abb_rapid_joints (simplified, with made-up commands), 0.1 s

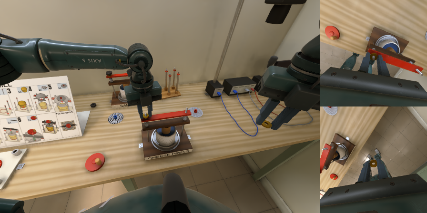R joints 122 62 -96 126 -65 99 -90, 332 -234 319, 0 0 -100, -42 -91 0, 21. L joints 104 30 -102 103 -79 83 -85, 435 89 212, 0 0 -100, 41 -91 0, 21. Torso joints 492. Base. Head 5 42. Camera 112 7 546, 74 6 -67, 9 -100 0
T_ROB_R: MoveAbsJ [121.6,61.9,-95.9,125.5,-65.1,99.1,-90.5], v10, fine, tool0;
T_ROB_R: g_MoveTo 20.7;
T_ROB_L: MoveAbsJ [104.5,29.6,-101.6,102.9,-78.7,83.2,-84.6], v10, fine, tool0;
T_ROB_L: g_MoveTo 21.4;
Set_torso [491.7];
Set_base [0.0,0.0,0.0];
Set_head [4.9,42.1];

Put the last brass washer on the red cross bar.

T_ROB_R: g_MoveTo 18.6;
T_ROB_L: MoveAbsJ [103.8,29.6,-102.0,103.1,-79.5,82.6,-84.5], v50, fine, tool0;
T_ROB_L: g_MoveTo 19.0;
Set_base [-0.1,0.0,0.0];
Set_head [4.8,42.1];
